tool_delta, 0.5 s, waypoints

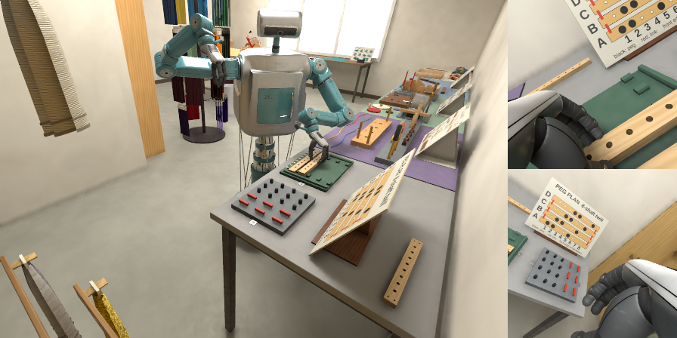R -136 214 1052, 0 100 0, 52 0 -86, 33, tips 15 23 124, 24 71 125, 6 70 125. L 326 571 1089, -13 97 -21, -80 2 60, 27, tips 15 -25 124, 24 -67 125, 6 -67 125. Base. Camera 595, 2 50 86, 100 -4 0

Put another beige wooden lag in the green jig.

R500500500500500500499t500500500 L498500511501501500486t501484495i499509498m500508498 B500500500
